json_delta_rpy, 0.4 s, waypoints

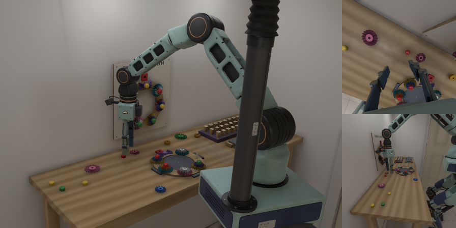R 518 276 855, -1 0 -100, 89 -45 -1, 66. Base. Camera -780 593 1490, 88 -33 -35, -33 -94 5

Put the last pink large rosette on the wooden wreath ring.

{"arm": {"position": {"x": -14.5, "y": 105.4, "z": -0.6}, "rotation": {"roll": -0.1, "pitch": -0.3, "yaw": -28.4}}}
